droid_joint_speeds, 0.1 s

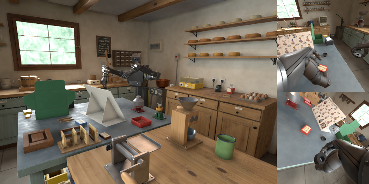R joints 114 39 -110 90 89 -53 32, 614 -143 162, 0 0 -100, 93 37 0, 33, tips 13 15 105, 19 61 105, 5 61 105, -9 36 47, -18 35 42. L joints 99 43 -74 75 107 -66 30, 618 139 283, -15 -57 -81, -97 26 0, 25, tips 13 -13 90, 14 -66 91, 5 -37 62, -8 -34 55, -18 -33 50. Torso joints 599. Base. Camera 2113 1099 491, -87 -45 -20, -47 88 2

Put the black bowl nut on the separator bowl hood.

[0.01, 0.01, 0.00, 0.02, -0.01, 0.00, 0.01, 0.78, 0.000, 0.000, 0.000, 0.000, 0.000, 0.000, 0.000, 0.000, 0.000, 0.000, 0.000, 0.000, 0.000, 0.000, 0.000, 0.00, 0.01, 0.00, 0.02, 0.00, 0.00, 0.01, 0.69, 0.000, 0.000, 0.000, 0.000, 0.000, 0.000, 0.000, 0.000, 0.000, 0.000, 0.000, 0.000, 0.000, 0.000, 0.000, 0.000, 0.140, 0.262, -0.09]
